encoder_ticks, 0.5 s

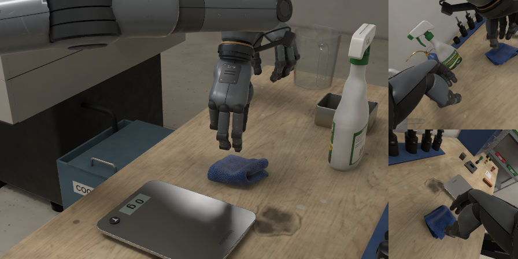R joints 94 53 -96 65 -85 105 -30, 598 -245 89, 9 11 -99, -54 -83 -14, 42, tips 16 17 123, 26 76 125, 6 76 124, -13 40 66. L joints 84 18 -53 51 79 -67 -10, 721 -67 137, -3 2 -100, -57 82 3, 30, tips 17 -23 124, 26 -70 125, 6 -70 125, -15 -70 121. Torso joints 621. Camera 323 -1056 536, 21 87 -45, 97 -24 -1
3117,2655,955,2792,1083,3239,1712,42,16,17,123,26,76,125,6,76,124,-13,40,66,2998,2253,1450,2626,2952,1288,1930,30,17,-23,124,26,-70,125,6,-70,125,-15,-70,121,621

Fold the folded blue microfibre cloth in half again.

3125,2521,892,2607,1130,3312,1736,40,16,18,123,26,75,125,6,75,124,-13,40,66,2914,2344,1446,2825,2914,1287,2013,30,17,-24,123,26,-70,125,6,-70,125,-14,-70,121,621
